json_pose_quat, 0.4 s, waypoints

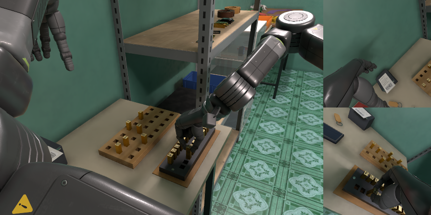R 445 -69 840, 0 0 -100, 98 20 0, 2, tips 15 33 124, 16 56 125, 7 45 63, -10 43 56, -22 42 51. L 620 161 1133, 0 0 -100, -100 0 0, 96, tips 15 12 123, 21 -106 124, 4 -106 125, -13 -107 122, -28 -104 102. Base. Camera 139 345 1283, 60 -61 -51, -73 -68 -5
{"right": {"position": [0.445, -0.069, 0.840], "rotation": [0.001, -0.634, -0.774, 0.000], "gripper": 0.002, "thumb": [0.015, 0.033, 0.124], "index": [0.016, 0.056, 0.125], "middle": [0.007, 0.045, 0.063], "ring": [-0.010, 0.043, 0.056], "little": [-0.022, 0.042, 0.051]}, "left": {"position": [0.620, 0.161, 1.133], "rotation": [0.001, 0.707, -0.707, -0.001], "gripper": 0.096, "thumb": [0.015, 0.012, 0.123], "index": [0.021, -0.106, 0.124], "middle": [0.004, -0.106, 0.125], "ring": [-0.013, -0.107, 0.122], "little": [-0.028, -0.104, 0.102]}, "base": [0.000, 0.000, 0.000]}

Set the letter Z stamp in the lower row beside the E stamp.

{"right": {"position": [0.445, -0.069, 0.831], "gripper": 0.000, "thumb": [0.017, 0.045, 0.121], "index": [0.018, 0.045, 0.121], "ring": [-0.011, 0.042, 0.056], "little": [-0.021, 0.041, 0.051]}, "left": {"rotation": [0.000, 0.707, -0.707, -0.002]}}
